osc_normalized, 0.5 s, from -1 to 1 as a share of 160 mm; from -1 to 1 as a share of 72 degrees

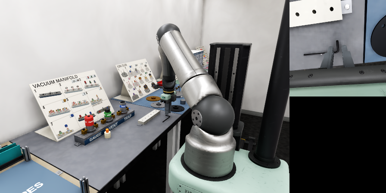R -428 -356 30, 0 0 -100, -100 5 0, 18. Base. Camera 582 109 494, -81 -50 -31, -53 85 -1

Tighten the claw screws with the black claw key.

[0.001, 0.006, -0.106, 0.000, 0.000, 0.000, 0.67, 0.000, 0.000, 0.000]
